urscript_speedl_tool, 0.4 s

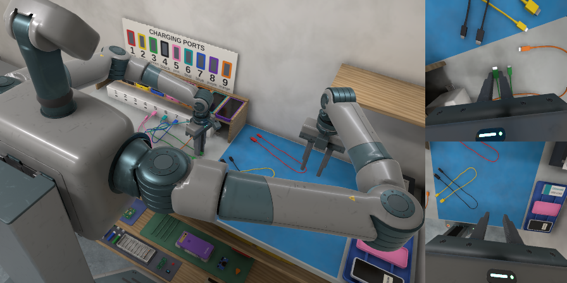R 356 742 693, 0 100 0, 88 0 -48, 40. L 6 976 983, -1 100 0, -61 -1 -79, 16. Base. Camera 1839, 4 68 73, 100 -6 0

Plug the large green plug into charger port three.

speedl(in_tool([0.000, 0.000, 0.000, 0.00, 0.00, 0.00]), a=5) # right
rq_move(176) # right
speedl(in_tool([0.020, -0.003, -0.017, 0.02, 0.00, -0.04]), a=5) # left
rq_move(239) # left
set_base([0.000, 0.000, 0.000])
